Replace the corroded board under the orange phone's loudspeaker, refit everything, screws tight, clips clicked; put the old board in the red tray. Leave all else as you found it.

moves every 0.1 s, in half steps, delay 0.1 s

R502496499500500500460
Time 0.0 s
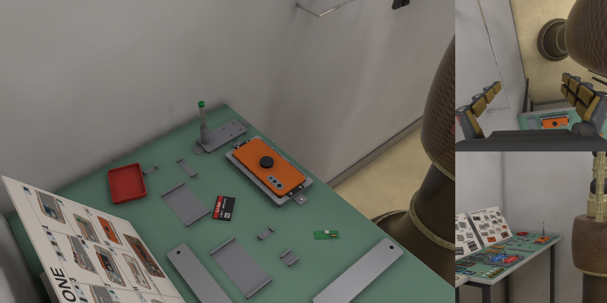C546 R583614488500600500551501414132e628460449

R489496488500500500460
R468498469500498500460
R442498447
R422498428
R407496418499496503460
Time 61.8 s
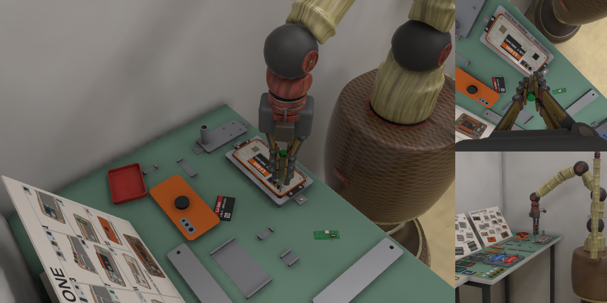C546 R518654383500600500600500494010e585531443

R502502504498380501500
R504502503498380501500
R502502504498378501500
R502502504498378501500
R503502505498380501500
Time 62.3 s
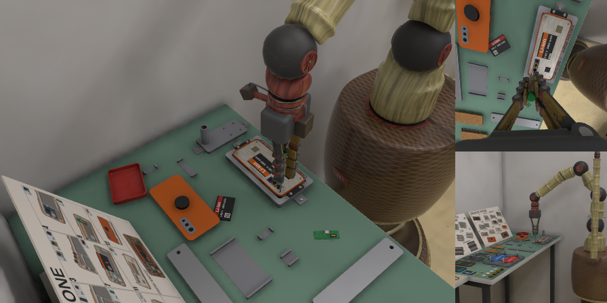C546 R518654383501600500550500587010e585531442

R503502505498380501500
R502500504497388499500
R500500504499428498500
R501496502500472500500
R501484502
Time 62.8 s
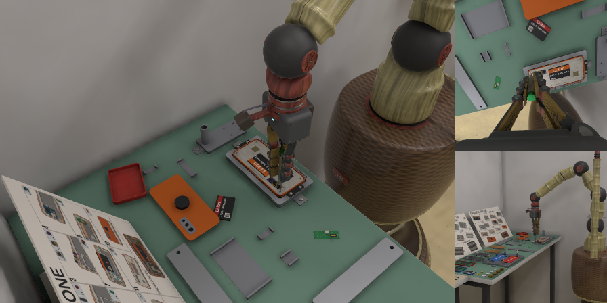C546 R518654384501600500457500591010e585531443

R501472502
R500474504
hold
hold
hold
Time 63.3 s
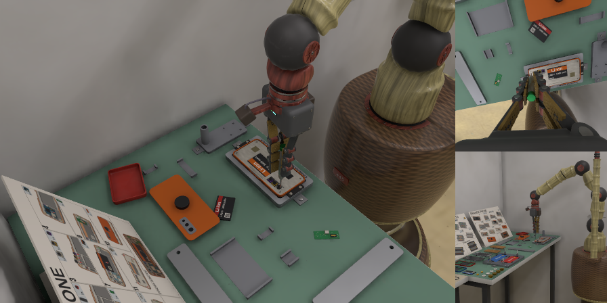C546 R518650384501600500455500589010e586530444

hold
hold
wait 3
R500498504
hold
hold
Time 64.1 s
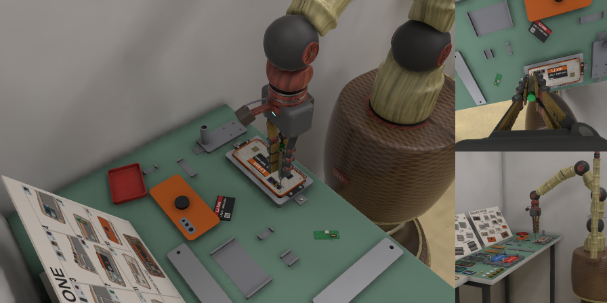C546 R518650384501600500455500589010e586530444

R501496502
R501498502500508500500
R501504502500548500500
R501510502500592500500
R498508501500612500500
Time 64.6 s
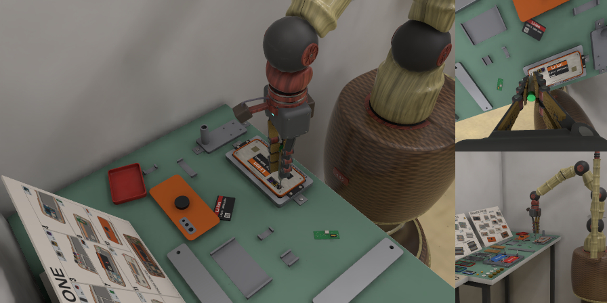C546 R518651384501600500478500598010e586530444

R498500501501616502500
R499496503501616502500
R501496502501616502500
R499498503500616500500
R499498503502616499500
